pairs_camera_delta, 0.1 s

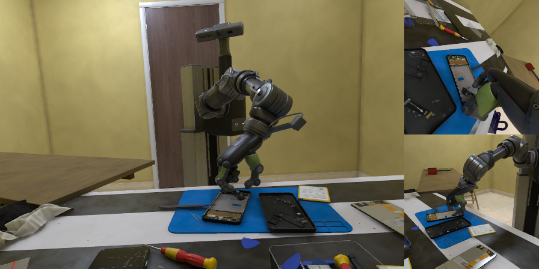R 81 123 536, 12 98 14, -96 15 -23, 15, tips 19 29 97, 20 71 97, 6 50 71, -12 46 64, -26 43 58. Camera 213, -5 -99 -12

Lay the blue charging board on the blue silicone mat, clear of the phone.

position x=-2 y=+2 z=+0 rotation rx=+0.1 ry=+0.5 rz=+0.1 grip=-2 thumb thumb_x=+0 thumb_y=+1 thumb_z=+0 index index_x=+0 index_y=-2 index_z=+0 middle middle_x=+0 middle_y=+0 middle_z=-1 ring ring_x=+0 ring_y=+0 ring_z=-1 little little_x=+0 little_y=+1 little_z=-1
